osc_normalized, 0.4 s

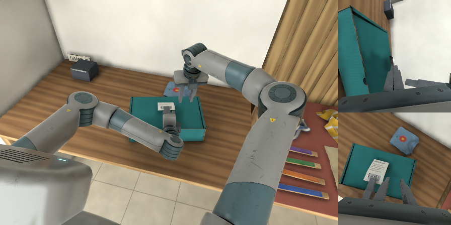R 761 -105 188, 22 9 -97, 39 -92 0, 38. L 714 -32 147, 93 29 -24, 22 8 97, 0. Base. Camera 12 -185 840, 70 14 -70, 23 -97 3

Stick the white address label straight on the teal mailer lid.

[0.012, 0.021, -0.002, -0.001, 0.002, -0.006, 0.41, 0.003, 0.002, 0.001, 0.007, 0.009, 0.001, 1.00, 0.000, 0.000, 0.000]
